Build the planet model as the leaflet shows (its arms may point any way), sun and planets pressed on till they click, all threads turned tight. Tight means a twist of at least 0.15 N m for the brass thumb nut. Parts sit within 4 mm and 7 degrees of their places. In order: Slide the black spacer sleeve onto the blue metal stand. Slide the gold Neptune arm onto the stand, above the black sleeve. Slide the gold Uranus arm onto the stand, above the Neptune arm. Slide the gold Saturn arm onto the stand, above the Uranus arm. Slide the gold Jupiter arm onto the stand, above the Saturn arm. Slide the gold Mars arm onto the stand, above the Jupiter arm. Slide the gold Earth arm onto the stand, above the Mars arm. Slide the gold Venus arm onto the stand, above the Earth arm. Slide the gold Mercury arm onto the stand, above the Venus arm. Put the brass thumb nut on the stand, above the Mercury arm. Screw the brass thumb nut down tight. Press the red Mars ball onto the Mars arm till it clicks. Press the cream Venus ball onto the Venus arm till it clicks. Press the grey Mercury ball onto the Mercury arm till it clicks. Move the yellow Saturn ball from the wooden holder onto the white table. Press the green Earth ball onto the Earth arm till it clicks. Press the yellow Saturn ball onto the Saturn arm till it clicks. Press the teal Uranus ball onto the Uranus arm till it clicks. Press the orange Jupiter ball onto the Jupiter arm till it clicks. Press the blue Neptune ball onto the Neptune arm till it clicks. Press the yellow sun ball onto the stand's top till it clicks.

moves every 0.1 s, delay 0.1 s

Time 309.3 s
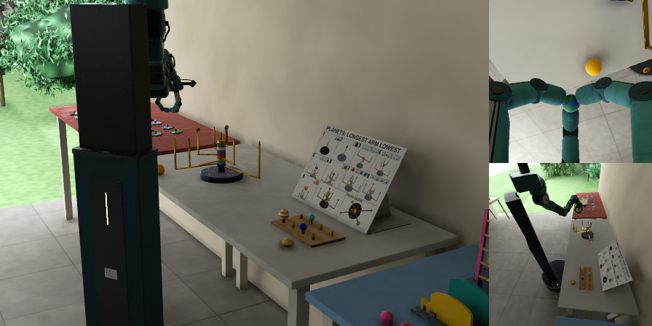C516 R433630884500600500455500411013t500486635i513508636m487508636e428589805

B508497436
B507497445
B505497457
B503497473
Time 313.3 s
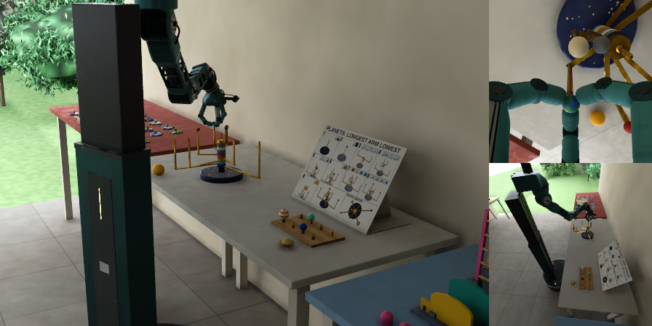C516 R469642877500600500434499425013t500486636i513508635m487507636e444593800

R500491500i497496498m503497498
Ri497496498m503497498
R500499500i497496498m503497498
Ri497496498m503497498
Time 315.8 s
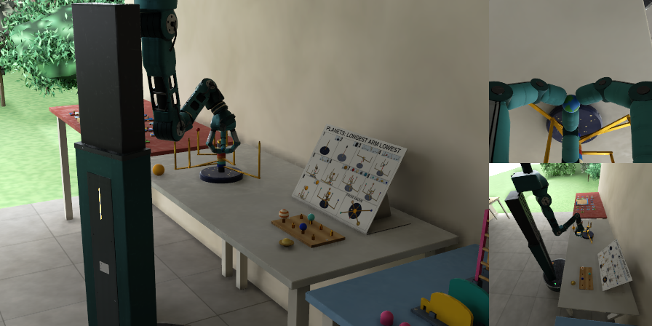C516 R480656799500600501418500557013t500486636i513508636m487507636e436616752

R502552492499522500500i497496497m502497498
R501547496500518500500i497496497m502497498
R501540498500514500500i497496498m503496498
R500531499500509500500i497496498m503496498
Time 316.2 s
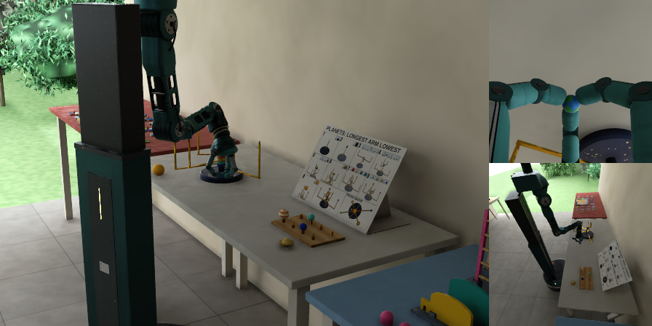C516 R481675796500600500437500577013t500486636i513508635m487507636e437616752

R500521500500506500500i497496498m503496498
R500510500i497496498m502497498
Ri497496498m502497498
Ri497496498m502497498
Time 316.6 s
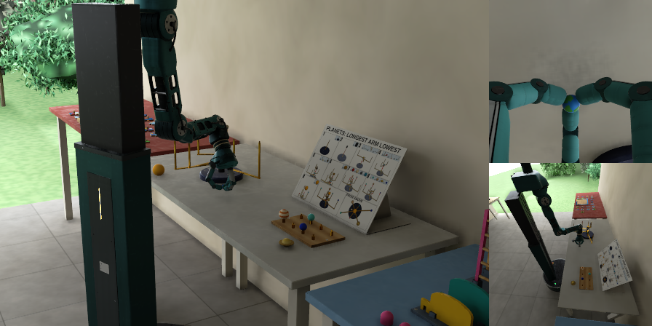C516 R481685796500600500445500583013t500486636i513508636m487507636e438615755

Ri497496498m502496498
R500501500i497496498m502496498
R500507500i497496498m502496498
R499513500i497496498m502496498
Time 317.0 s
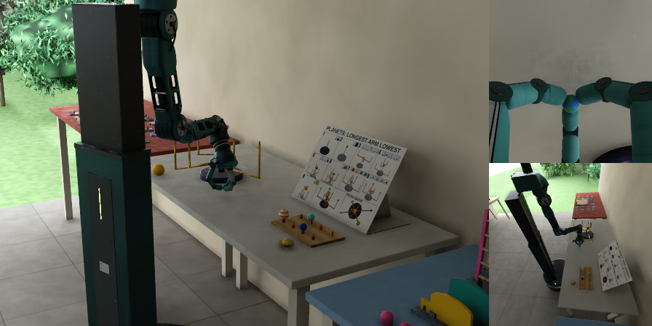C516 R481686795500600500445500583013t500486636i513508636m487507636e438615755

R499514500i497496498m502496498
R500511501501500499500i497496498m502496498
R500508501i497496498m502496498
R500507500i497496498m502496498
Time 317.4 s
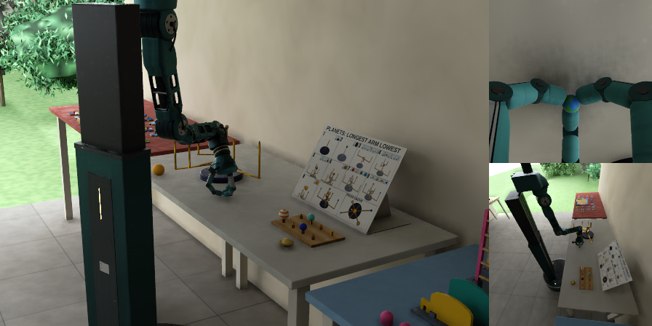C516 R481691795500600500445500583013t500486636i513508636m487507636e439615756

R500505500i497496498m502496498
Ri497496497m502496498
Ri497496497m502496498
Ri497496497m502496498
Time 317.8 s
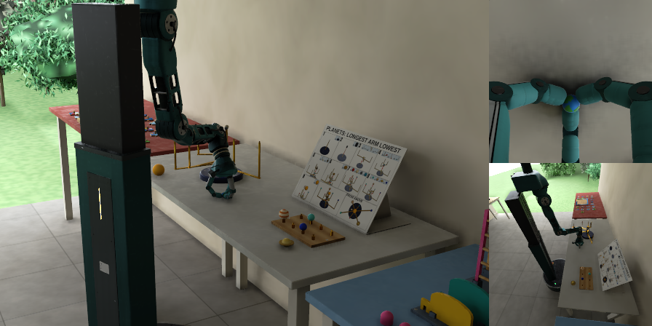C516 R481693796500600500445500583013t500486636i513508636m487507636e439615756

Ri498497498m502497498
Rt500501500i499499500m501499500
Rt500499500i501500500m499500500
Rt500498500i501501500m499501500
Rt500498500i502501500m498501500
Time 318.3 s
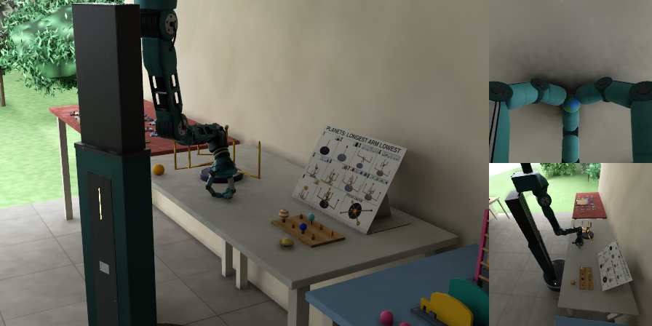C516 R481693795501600500445500583015t500485636i514508636m486508637e439615756

Rt500497500i502501500m498501500
Rt500494500i505503500m495503500
Rt500491500i506504500m493504500
hold
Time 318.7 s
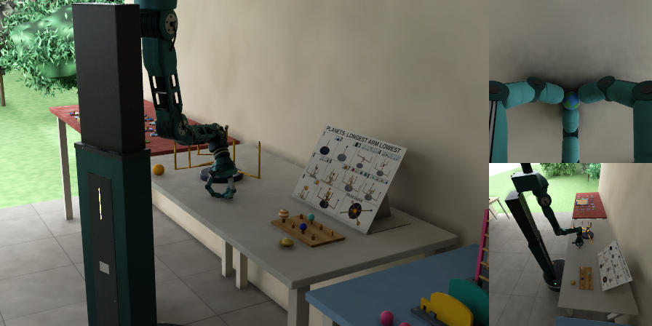C516 R481693795501600500445500583023t500480636i518510636m483510636e439615756

hold
hold
hold
R500499500
R500497500500500501500
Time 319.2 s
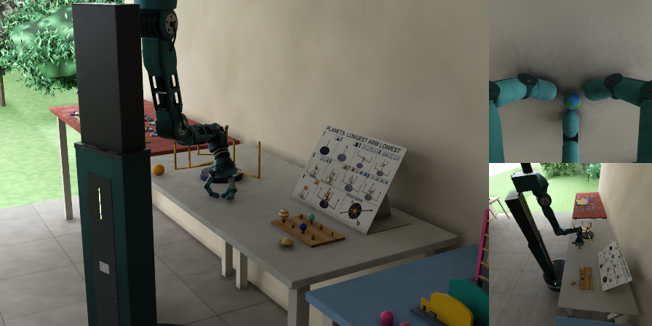C516 R481693796501600500445500583034t500474636i522512636m478513637e439615756

R501493501
R501487501
R500483500499499500500
R500483499499495500500
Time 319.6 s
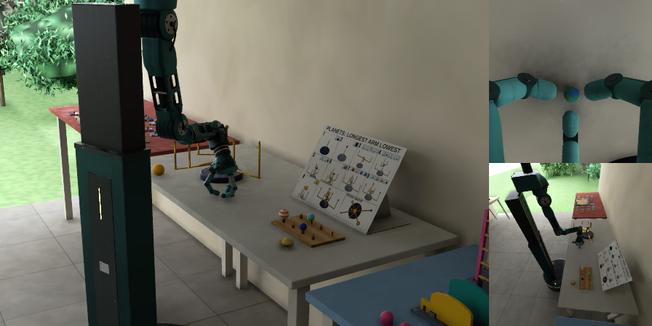C516 R481688796500600500445500583034t500474636i522512636m478513637e439615755

R500485500500490500500
R500489500500483500500
R500492500500476500500
R500495500500471500500
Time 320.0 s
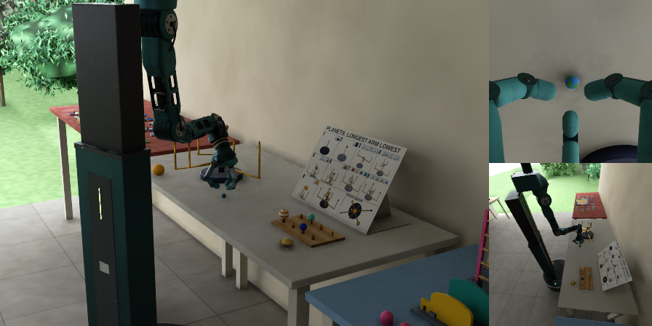C516 R481683796500600500430500571034t500474636i522512636m478513637e436616751

R500498500500468500500
R500500499500467500500
R500500500501467500500
R500500500501467500500
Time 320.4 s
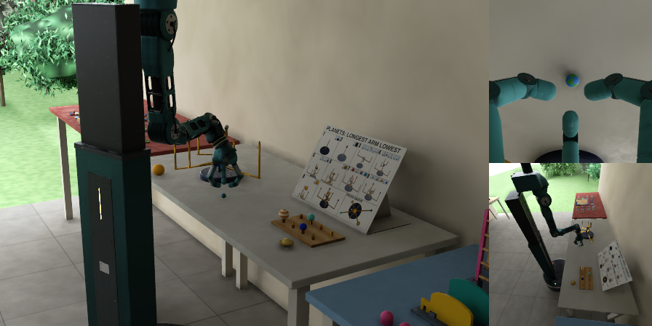C516 R481682796499600499405500531034t500474636i522512636m478513637e432617744

R500500500500467499500
R500500500500467499500
R500500499501467500500
R500500499501469500500
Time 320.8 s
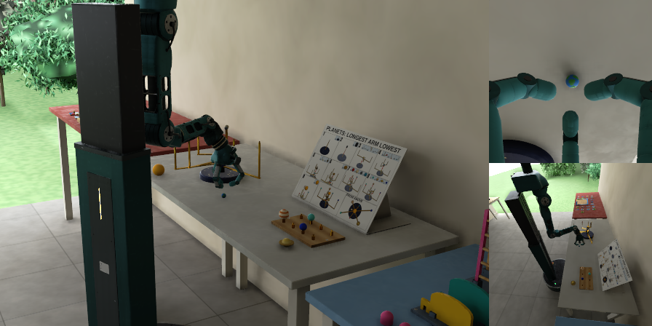C516 R481682796500600499401500488034t500474636i522512636m478513637e429617739

R500500499500471500500
R500500500500475500500
R500500500501481500500
R500500500501488500500
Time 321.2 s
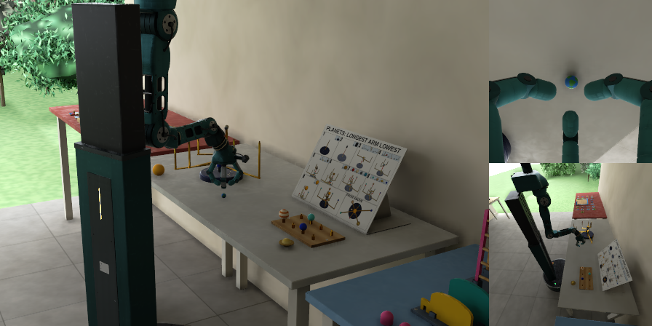C516 R481682796500600499417500445034t500474636i522512636m478513637e425616735

R500500500500493500500
hold
R500500500500499500500
hold
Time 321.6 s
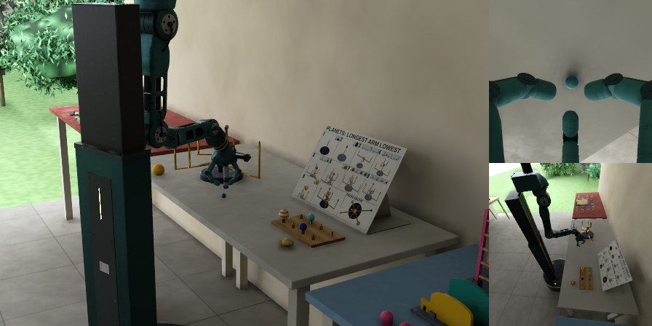C516 R481682796500600500422500437034t500474636i522512636m478513637e425616735

hold
R499500500500505500500t500498500i503501500m498501500
R498500500500510500500t500494500i506503500m495503500
R497500502500516500500m495503500
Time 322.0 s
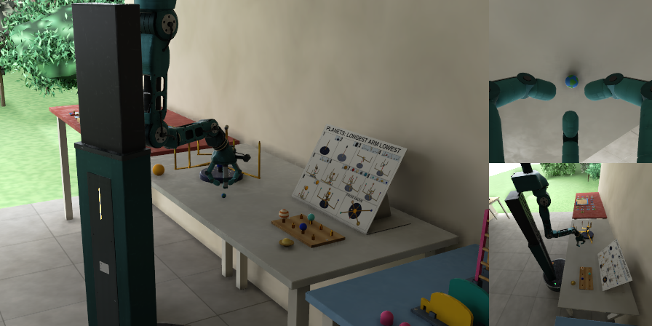C516 R481682796500600500419500441036t500474636i523513636m477513637e425616735

R497500503500521500500
R497501503500525500500
R497501503500527500500
R496501503500529500500
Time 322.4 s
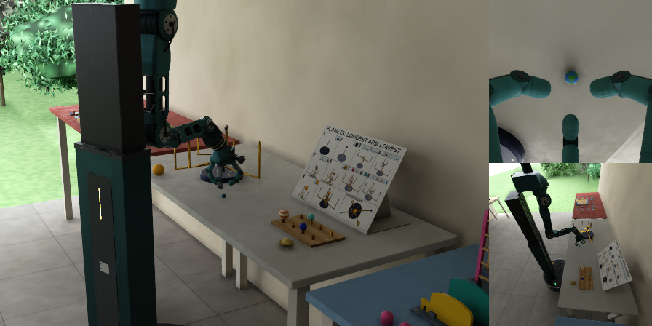C516 R479682797500600500405500470046t500468636i527516636m473516637e427616736

R496500504500530500500
R497500504500529500500
R497500503499529501500
R497501503499529501500
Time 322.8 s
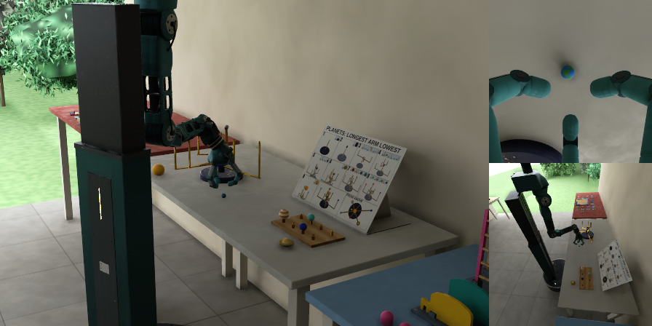C516 R478682798500600500401500513046t500468636i527516636m473516637e430617741

R497500503500529500500
R496500503500529500500
R496500503500528500500
R496501504499526501500
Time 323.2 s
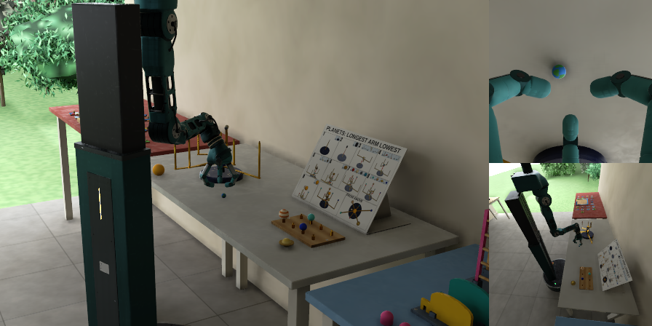C516 R477682799500600500416500554046t500468636i527516636m473516637e434616748

R497501503499522501500
R498500503500517500500
R498500502500511500500
R498500501500505500500
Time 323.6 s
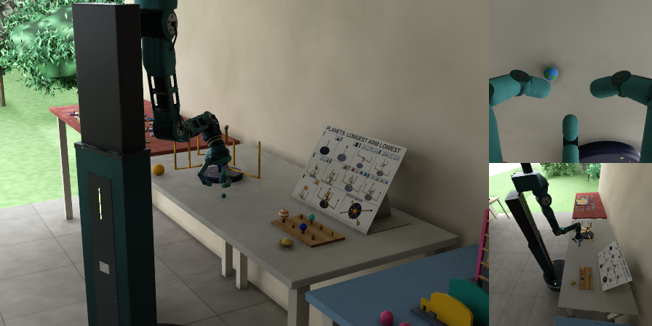C516 R475683801500600500436500577046t500468636i527516636m473516637e437616755

R499500500
hold
R500500500500500501500
hold
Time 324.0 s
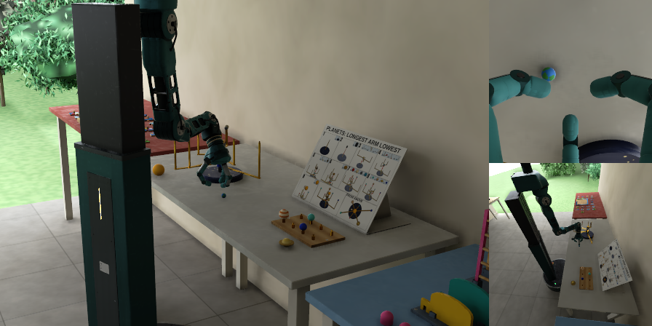C516 R475683801500600500438500578046t500468636i527516636m473516637e437616755

hold
R500505501
R500510501
R500512501
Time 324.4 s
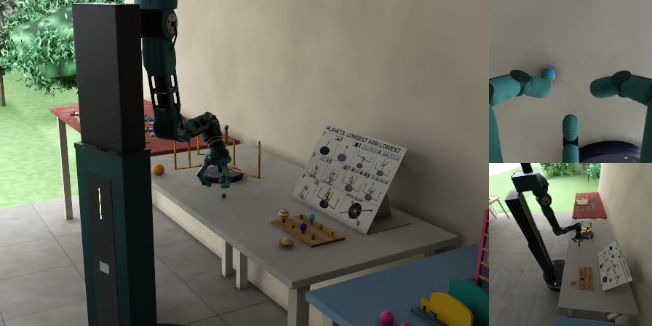C516 R475685801500600500438500578046t500468636i527516636m473516637e437615756

R500511501
R500508501500500499500
R501504500
R501503500
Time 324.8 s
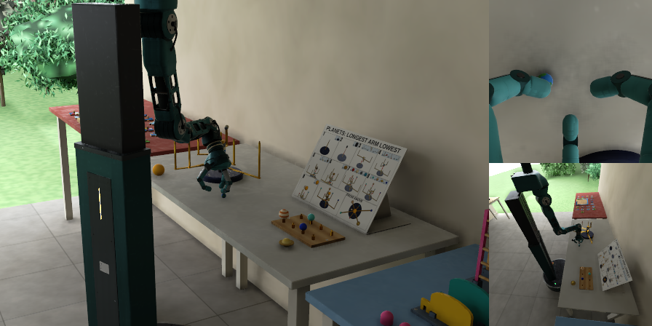C516 R475688801500600500437500578046t500468636i527516636m473516637e437615757

R501503500
hold
hold
R501500501
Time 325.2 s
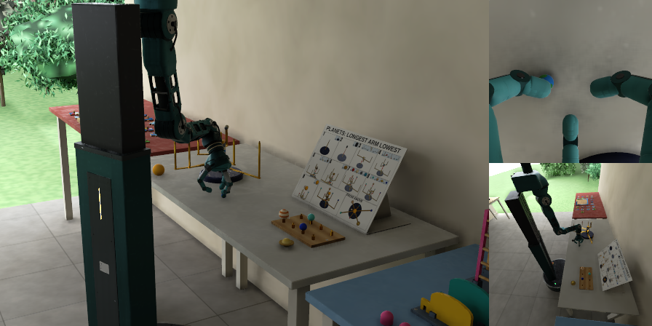C516 R475689801500600500438500578046t500468636i527516636m473516637e438615757

R502500501t500500501
R503500501
R503500501
R503500501t500500501
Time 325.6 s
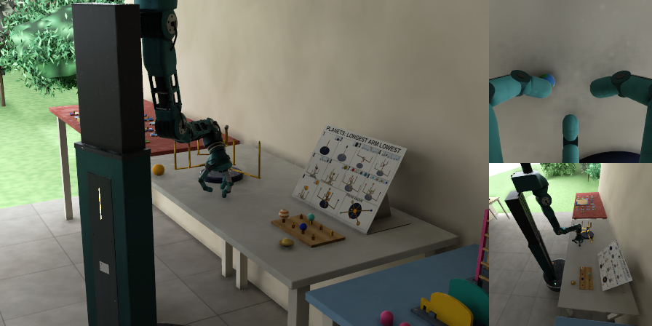C516 R476689802500600500438500578046t500469636i527516636m473516637e438615758

R503501501
R504501501
R504501501t500499501
R503501501
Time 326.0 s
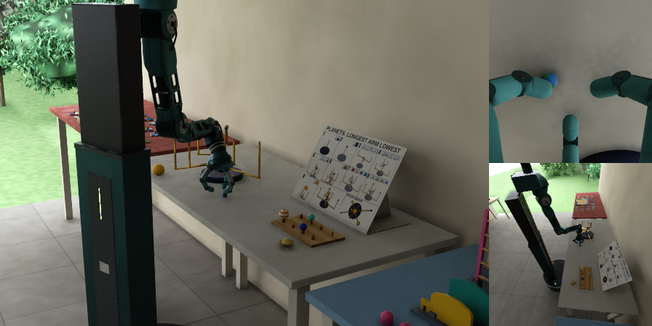C516 R478689802501600500438501578045t500470636i527516636m473516637e439615759

R503501501
R503501501
R502501501t500498501
hold
